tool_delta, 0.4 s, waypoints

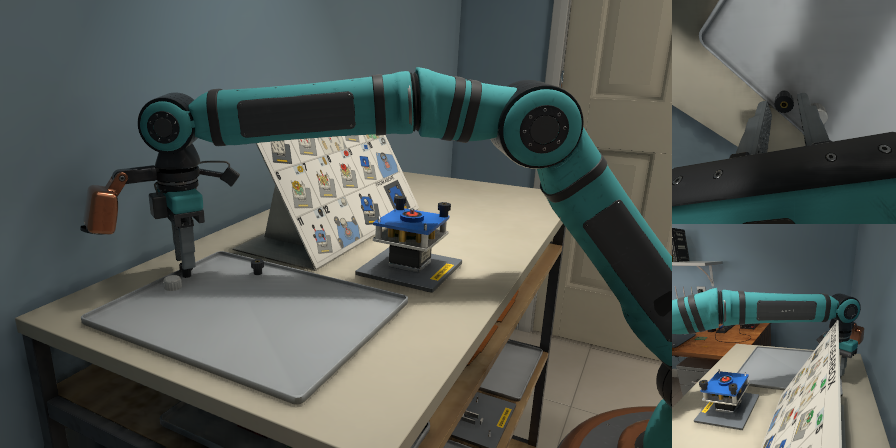R -253 360 895, 0 100 1, 48 1 -88, 31. Base. Camera 399, 0 32 95, 100 0 0

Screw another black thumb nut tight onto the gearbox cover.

R500500514
